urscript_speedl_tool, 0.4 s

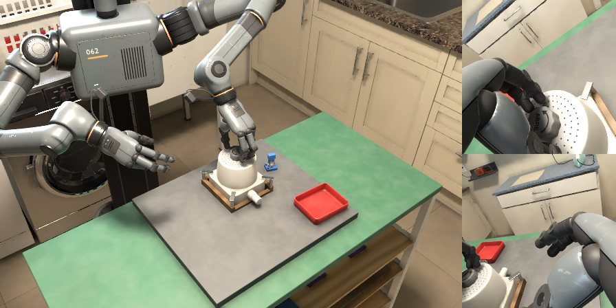R -182 721 891, 70 57 43, 53 -1 -85, 88, tips 17 -5 124, 28 99 125, 6 99 125, -13 40 67. L 15 784 976, 0 100 -1, -68 1 73, 53, tips 17 -12 123, 27 -82 125, 6 -81 125, -13 -40 66. Camera 945, 0 63 77, 100 0 0

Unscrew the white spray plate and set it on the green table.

speedl(in_tool([0.000, 0.000, -0.001, 0.00, 0.00, 0.00]), a=5) # right
rq_move(22) # right
set_thumb([0.000, 0.000, 0.000]) # right
set_index([0.000, 0.000, 0.000]) # right
set_middle([0.000, 0.000, 0.000]) # right
set_ring([0.000, 0.000, 0.000]) # right
speedl(in_tool([-0.007, 0.000, -0.002, 0.01, 0.01, 1.71]), a=5) # left
rq_move(116) # left
set_thumb([0.000, 0.000, 0.000]) # left
set_index([0.000, 0.000, 0.000]) # left
set_middle([0.000, 0.000, 0.000]) # left
set_ring([0.000, 0.000, 0.000]) # left
